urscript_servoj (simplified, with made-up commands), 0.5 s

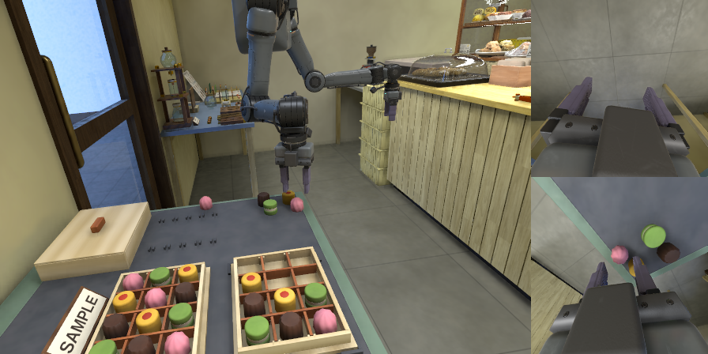R joints -14 -9 59 116 33 -103 9, 124 -539 997, 0 -1 -100, -98 18 0, 48. L joints 19 2 4 78 1 -97 -5, 542 285 990, 0 0 -100, 0 -100 0, 94. Torso joints 651. Base. Camera 179 -1330 1369, -16 91 -39, 99 14 -8
right: servoj([-0.2413, -0.1543, 1.0239, 2.0329, 0.5711, -1.8059, 0.1638])
right: rq_move(125)
left: servoj([0.3339, 0.0267, 0.0691, 1.3638, 0.0191, -1.6987, -0.0931])
left: rq_move(0)
set_torso([0.651])
set_base([0.000, 0.000, 0.0000])

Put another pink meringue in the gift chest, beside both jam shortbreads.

right: servoj([-0.1993, -0.1730, 1.0586, 1.9653, 0.5427, -1.7459, 0.0558])
right: rq_move(133)
set_base([0.000, 0.000, -0.0002])
